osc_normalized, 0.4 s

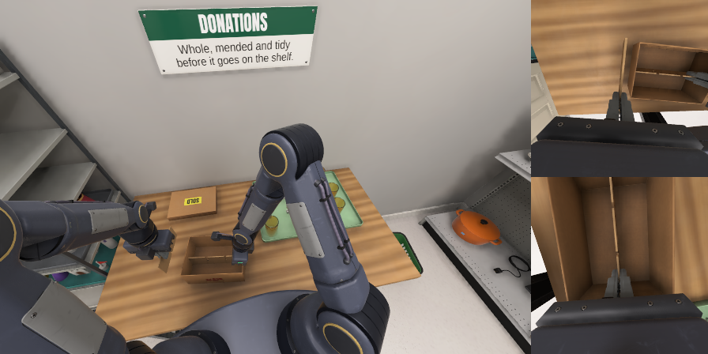R 343 14 58, 6 25 -97, 98 -22 0, 2. L 361 228 182, 0 0 -100, -21 -98 0, 2. Base. Head -15 47. Camera 49 -20 800, 65 -18 -74, -26 -96 0

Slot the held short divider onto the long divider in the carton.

[-0.008, 0.007, 0.003, 0.000, 0.000, 0.000, 1.00, -0.051, -0.291, -0.007, 0.008, -0.001, 0.226, 1.00, 0.000, 0.000, 0.000, 0.000, 0.000]
